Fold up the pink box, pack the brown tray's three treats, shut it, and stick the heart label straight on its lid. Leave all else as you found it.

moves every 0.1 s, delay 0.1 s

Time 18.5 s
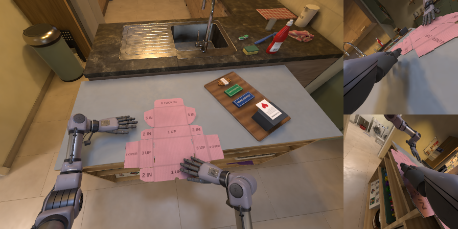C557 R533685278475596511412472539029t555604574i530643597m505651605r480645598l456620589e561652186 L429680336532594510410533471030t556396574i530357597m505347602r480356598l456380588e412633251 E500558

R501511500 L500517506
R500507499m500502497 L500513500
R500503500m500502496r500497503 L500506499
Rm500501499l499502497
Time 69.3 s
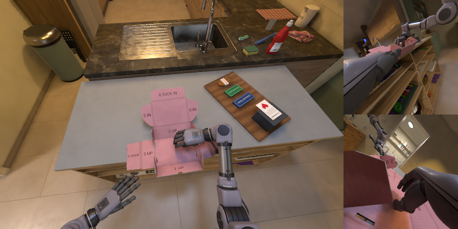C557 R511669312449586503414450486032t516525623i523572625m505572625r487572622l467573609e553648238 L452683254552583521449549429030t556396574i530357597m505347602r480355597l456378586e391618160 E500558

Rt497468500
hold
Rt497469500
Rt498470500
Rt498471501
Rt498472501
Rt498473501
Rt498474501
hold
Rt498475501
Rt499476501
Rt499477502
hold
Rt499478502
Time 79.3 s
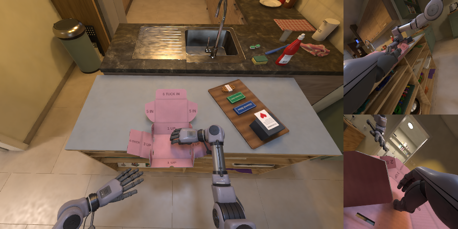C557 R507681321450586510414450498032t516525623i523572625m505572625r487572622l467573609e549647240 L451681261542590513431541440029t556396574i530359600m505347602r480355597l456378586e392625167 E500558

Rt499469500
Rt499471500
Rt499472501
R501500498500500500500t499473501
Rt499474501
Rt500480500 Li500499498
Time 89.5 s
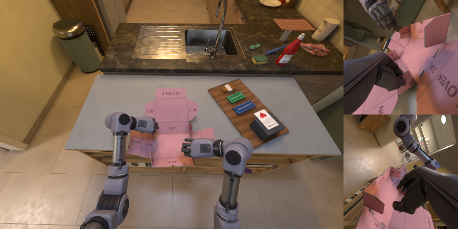C557 R524656301477588542403483481035t515522624i523572625m505572625r487572622l467573609e545652220 L473672335519591537402514516000t515458624i521446626m505446625r489448622l471450609e449643247 E500558

R506525494502499498500
R502523498
R500520499
R500519500
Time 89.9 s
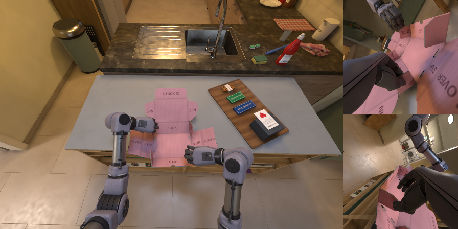C557 R527666298479587545403487480035t515522624i523572625m505572625r487572622l467573609e548654211 L473672335519591537402514516000t515458624i521446626m505446625r489448622l471450609e449643247 E500558

R500514500
R500506500
R500501500
hold
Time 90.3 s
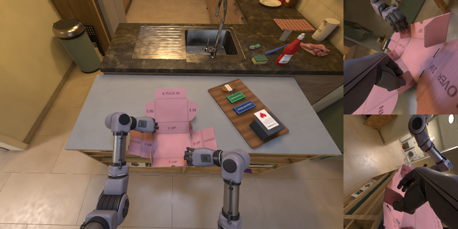C557 R527671298479587545403487480035t515522624i523572625m505572625r487572622l467573609e549654209 L473672335519591537402514516000t515458624i521446626m505446625r489448622l471450609e449643247 E500558

R500500500 Lt504475489m500506497r500506497
hold
hold
R500499502
R500499503 L500500501
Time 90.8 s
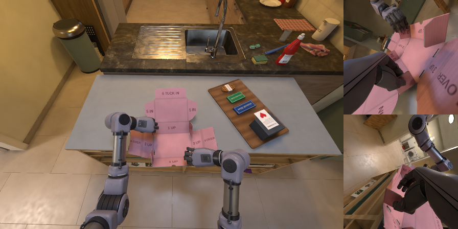C557 R527671298479587545403487480035t515522624i523572625m505572625r487572622l467573609e549654209 L473672335519591537402514516000t515459625i521446626m505447625r489449622l471450609e449643247 E500558

hold
hold
hold
Rt500502500i500498500m500499500r500498500l500498500 Lr500504498
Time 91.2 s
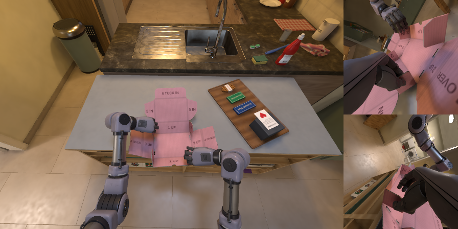C557 R527670299479587545403487480035t515522624i523572625m505572625r487572622l467573609e549654210 L473672336519591537402514516000t515459625i521446626m505447625r489449622l471450609e449643247 E500558

Rt500505500i500495500m500495500r500495500l501495500
Rr500495500
Rt500505500i500495500m500495500r500495500l501495500
Rt500504500i500495500m500495500r500495500l501495500
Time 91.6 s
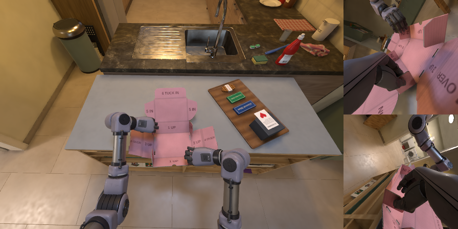C557 R527670299479587545403487480027t515526624i522568625m505568625r487568622l467569609e549654210 L473672336519591537402514516000t515459625i521446626m505447625r489449622l471450609e449643247 E500558

Rt500504500i500495500m500495500r500494500l501495500
Rt500505500i499495500m500495500r501494500l501495500
Rt500505500i499495500m500495500r501494500l501495500
Rt500505500i499495500m500495500r501494500l501495500
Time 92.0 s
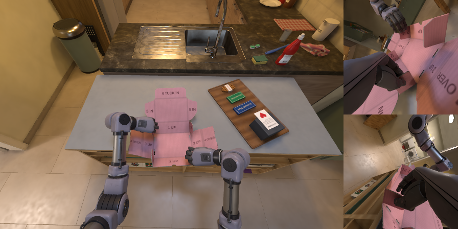C557 R527670299479587545403487480017t515530625i522562625m505562625r488561622l469562609e549654210 L473672336519591537402514516000t515459625i521446626m505447625r489448622l471450609e449643247 E500558

Rt500505500i499494500m500495500r501494500l501494500
Rt500505500i499494500m500495500r501494500l501494500
Rt500506500i499494500m500495500l501495500
Rt500501500m500495500r500498499
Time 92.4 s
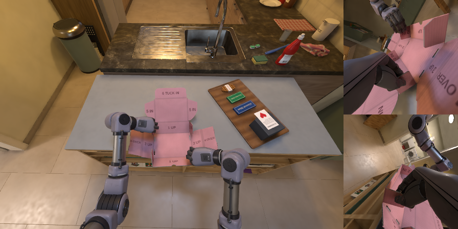C557 R527670299479587545403487480003t515536625i521554626m505555625r489553622l470554610e549654210 L473672336519591537402514516000t515459625i521446626m505447625r489448622l471450609e449643247 E500558

Rt501510497i500495498m500499499r500497499l501496500
Rt502519492i499491495m500498497r500496498
Rt503527488i499488494m500496497
Rt503524489i499487494r500496498
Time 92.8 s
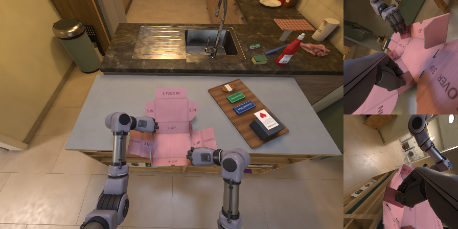C557 R527670299479587545403487480000t515538624i521552626m505553624r489552622l471551610e549654210 L473672336519591537402514516000t515459625i521446626m505447625r489448622l471450609e449643247 E500558

Rt502523490i499485493m500494497l500499500
hold
hold
Rm500495498
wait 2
R500500506496500500500 L500500499503500500500
R500499513492500500500 L500501497507500500500
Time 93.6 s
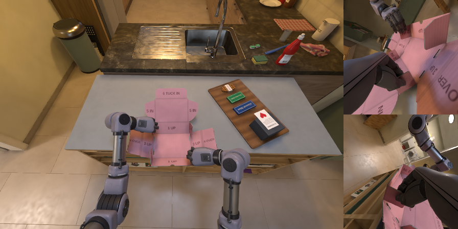C557 R527670299479587545403487480000t515540624i521553625m505552624r489552622l472549610e549654210 L473672336519591537402514516000t515459625i521446626m505447625r489448622l471450609e449643247 E500558

R500498517491500500500 L501501497508500500500
R500499516491500500500 L501502497508500500500
R499500515491501500500 L500503498508500500500
R499501515491501500500 L500504497508500500500
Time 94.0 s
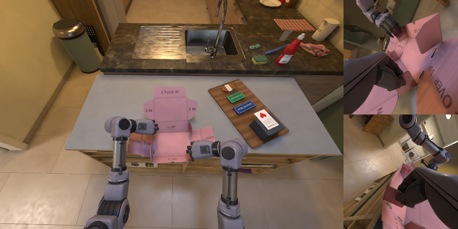C557 R527670304479592533403485482000t515540624i521552625m505553625r489552622l472549610e550652221 L473672335518586547402512517000t515459625i521446626m505447625r489448621l471450609e449646242 E500558

R499501515491500500500 L500505498508500500500
R499501515491500500500 L500506498507501500500
R499502516491500500500 L500507498507501500500
R499503516491501501500 L500509498508500500500
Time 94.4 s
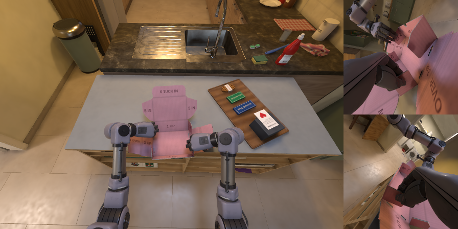C557 R527671310480596519403483485000t515540624i521552625m505553625r489553622l472549610e551650232 L473672334518580557402509519000t515459625i521445626m505447625r489449621l471450609e450648236 E500558

R499503515491501501500 L500511498508500500500
R500504514492500500500 L500512498507500500500
R499505515492500500500t503522490i499486494m500494497r501494497 L500513499506500500500t503473488r500502499
R500506514491500500500 L500515500506501500500
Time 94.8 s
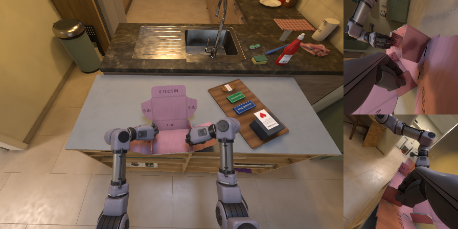C557 R527672316479598505403480487000t515540624i521552625m505553625r489553622l472549610e552645242 L473674334518572567402507520000t515458624i521445626m505447625r489449621l471450609e450650231 E500558

R500506513491501500500 L500515501507501500500
R500506512492501500500 L500514500507500500500
R500505507496500500500 L500511499507500500500
R500503502499500500500 L500510499507500500500t506475489r500504498
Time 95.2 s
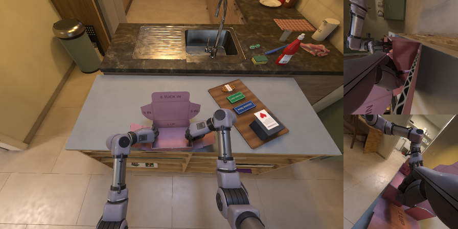C557 R526674322479597491403479491000t516541623i521553626m505553625r489552622l472549610e553640252 L473677335518563575402504520000t513457624i521444626m505446625r489447622l471450609e449651226 E500558

R500503500 L500509499507500500500
L500508500507500500500
Rt501521491i499484493
hold
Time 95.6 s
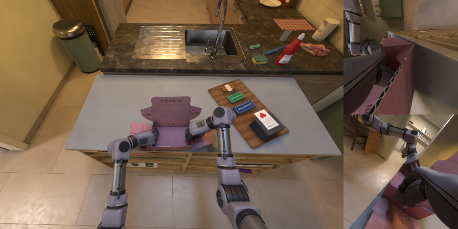C557 R526674322479597490403478491000t516541623i521553626m505553625r489552621l472549610e553639254 L473678335518553582402502521000t514457624i521444626m505446625r489447622l471450609e449652222 E500558

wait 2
Rt500511496i499492497m500497498r500498499
Rt500501500i500499500m500500501r500501500
Rt500499500i500501500m500501500l500501500
hold
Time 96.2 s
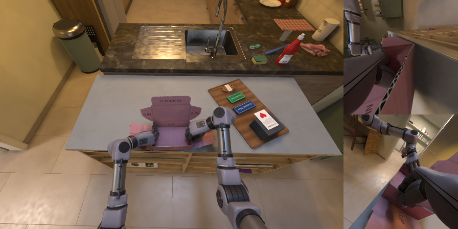C557 R526674322479597490403478491000t516540624i521554626m505554626r489553622l472549610e553639254 L473678335518554582402502520000t514457624i521444626m505446625r489447622l471450609e449652222 E500558

Rt500499499i500500499m500501499r500501500l500502500
Ri500501500m500502500l500502500
Rt500495500i500505500m500505500r500505500l499505500
Rt500490500i501511499m500508500r499508500l498508500
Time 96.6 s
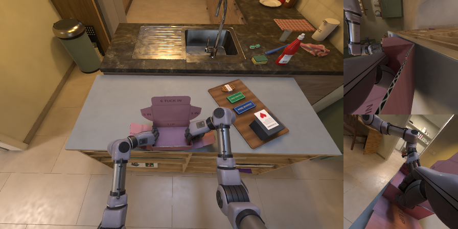C557 R526675322479597490403478491003t516538623i521556626m505555625r489554622l471551610e553639253 L473678335518554582402502520000t514457624i521444626m505446625r489447622l471450609e449652222 E500558

R500500499t499492501i501507499r499509500l498511500
Rt499497501l499507500
Ri500500501l499506500
hold
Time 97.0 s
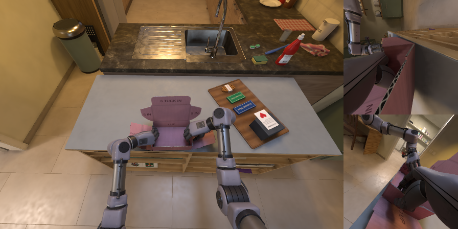C557 R526675322479597490403478491018t515530624i522564625m505563625r488563622l469562610e553639253 L473678335518554582402502520000t514457624i521444626m505446625r489447622l471450609e449652222 E500558

R500495500501502500500
R501485499504505501500
R501476500505506503500
R501471504505506504500
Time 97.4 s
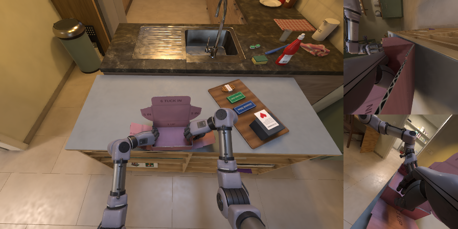C557 R526670322478597495403478495018t515530624i522564626m505563625r488564622l468564610e553641251 L473678335518554582402502520000t514457624i521444626m505446625r489447622l471450609e449652222 E500558

R502468513503505506500 L500507500
R503465522502503509500
R504473521500501508500
R502487511500500504500
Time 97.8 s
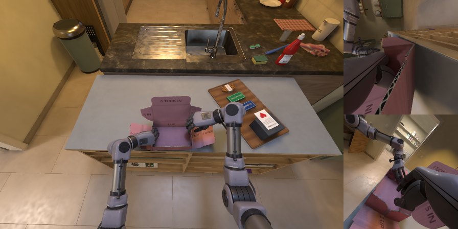C557 R527656329468595501405468499018t515531624i522564626m505563625r488564622l468565610e558639254 L473678335518554582402502520000t514457624i521444626m505446625r489447622l471450609e449652222 E500558

hold
hold
hold
hold
hold
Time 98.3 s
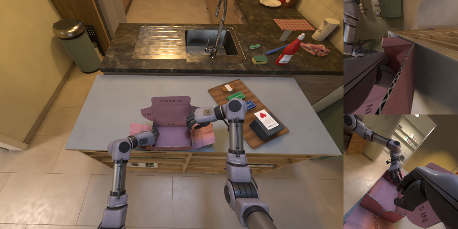C557 R527654331466594501406466499018t515531624i522564626m505563625r488564622l468565610e560637257 L473678335518554582402502520000t514457624i521444626m505446625r489447622l471450609e449652222 E500558

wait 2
R523502501505499501500t500497500i500503500m500503501r500503500l499503500 L500508499
R546503503510499503500t500493500i501506500m500507501r499506500l499506500 L500509499502501500500
R557504504513499503500t500490500i501509499m500510500r499509500l498509500 L502510499
R555505504513498503500t500489500i501510500m500511500r499510500l498510500 L500510498
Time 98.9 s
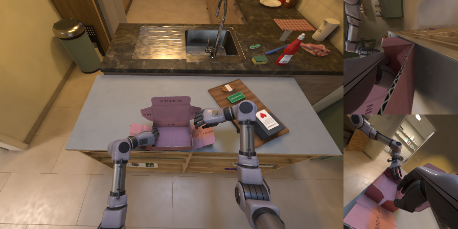C557 R540655332464593510407464495027t515526624i522568626m505568626r487568622l467569610e569637255 L473678335519553582402502521000t514457624i521444626m505446625r489447622l471450609e449652222 E500558

R553505504512498503500t500489500i501511500m500511500r499510500l498510500 L499510498
R553507504512499503500t500492500r499508500l499507500
R547517503509499502500
R539529502505499501500
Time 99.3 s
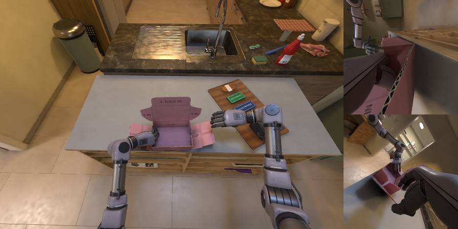C557 R562658335459588526409462486051t515514624i523580626m505580626r486580622l465581610e589633251 L473678334519554582402502521000t514457624i521444626m505446625r489447622l471450609e449652222 E500558

R526538501
R512541499501500500500 L500510498502501501500
R498536499500500502500
R489525499499499504500
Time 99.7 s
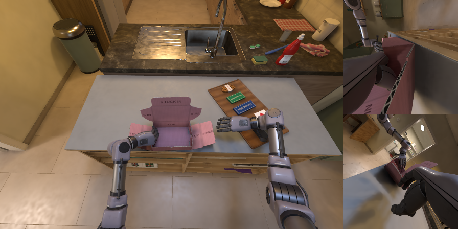C557 R572674336457586528410460484053t515513624i524580625m505581626r486581622l465581610e592630253 L473678334518554582402502521000t514457624i521444626m505446625r489447622l471450609e449652222 E500558

R482505499498497507500
R477487499498496511500
R476480500497496513500
R474479500497496514500
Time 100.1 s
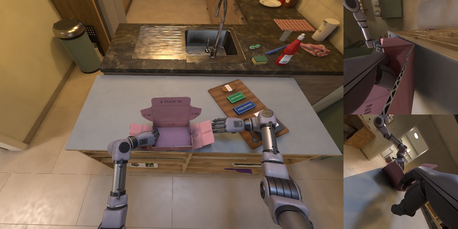C557 R563674336445580524417448481053t515513624i524580625m505580626r486581622l465581610e588628257 L473678334518554582402502521000t514457624i521444626m505446625r489447622l471450609e449652222 E500558

R472481499497496512500
R470484498496497511500
R469487498495497509500
R468489498495498508500m500501500
